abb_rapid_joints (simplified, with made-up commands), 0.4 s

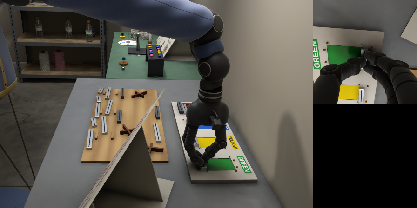R joints 114 26 -128 80 -68 25 -50, 916 -243 43, 0 0 -100, -98 -19 0, 0, tips 0 -9 177, 15 8 178, -15 8 178. Torso joints 533. Base. Camera 855 -1009 561, -9 90 -43, 99 12 4
MoveAbsJ [114.1,26.4,-127.6,79.7,-67.5,25.2,-49.8], v10, fine, tool0;
g_MoveTo 0.0;
Set_thumb [0.0,-8.6,176.5];
Set_index [15.2,8.1,178.2];
Set_middle [-15.2,8.1,178.2];
Set_torso [532.5];
Set_base [0.0,0.0,0.0];

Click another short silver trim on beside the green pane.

MoveAbsJ [114.4,26.3,-127.5,79.6,-68.0,25.5,-49.9], v20, fine, tool0;
g_MoveTo 15.0;
Set_thumb [0.0,-20.3,176.6];
Set_index [15.2,18.5,178.2];
Set_middle [-15.2,18.5,178.2];
Set_base [-0.2,0.0,0.0];
